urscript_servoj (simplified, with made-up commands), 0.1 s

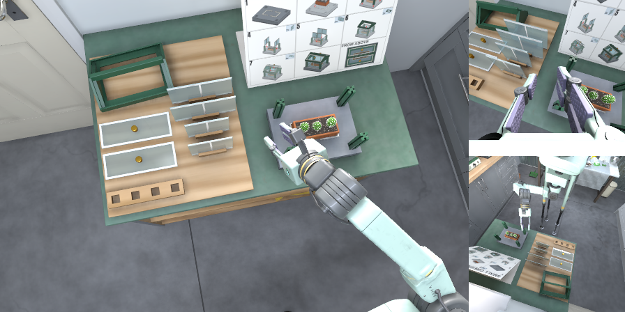R joints 76 92 -60 120 -90 73 22, 738 -43 202, 64 30 -71, 43 -90 0, 35. Torso joints 590. Base. Camera 519 84 1035, 22 -2 -98, -8 -100 1
servoj([1.3196, 1.6012, -1.0472, 2.1022, -1.5624, 1.2692, 0.3917])
rq_move(181)
set_torso([0.590])
set_base([0.000, 0.000, 0.0000])

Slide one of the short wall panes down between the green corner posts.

servoj([1.2782, 1.5573, -1.0524, 2.0652, -1.5016, 1.2539, 0.2195])
